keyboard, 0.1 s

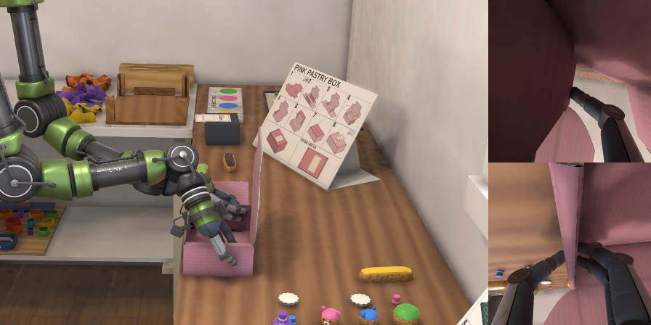R -2 785 1472, 50 86 7, -6 -4 100, 9, tips 0 -11 142, 12 16 145, -12 13 145. L 16 778 1696, 89 37 -28, 26 10 96, 0, tips 0 7 144, 12 -7 146, -12 -7 147. Base. Camera 1690, 1 36 93, 100 -3 0

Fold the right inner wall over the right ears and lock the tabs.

R> a4 w1 e1 l1 x9 thumb 0 -1 2 index 0 1 1
